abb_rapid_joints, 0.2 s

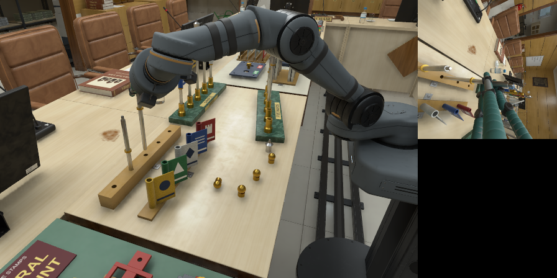R joints -35 -5 43 59 -86 90 -51, 729 228 240, 65 -54 -54, 68 9 73, 19. Torso joints 631. Base. Camera 293 848 535, 30 -80 -52, -93 -36 0
MoveAbsJ [-35.0,-5.5,43.3,58.8,-85.8,89.8,-51.3], vmax, fine, tool0;
g_MoveTo 18.8;
Set_torso [630.9];
Set_base [0.0,0.0,0.0];

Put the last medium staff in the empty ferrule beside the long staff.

MoveAbsJ [-35.7,-4.7,43.2,55.3,-86.4,92.2,-55.4], vmax, fine, tool0;
g_MoveTo 13.3;
Set_base [0.0,-0.2,0.0];
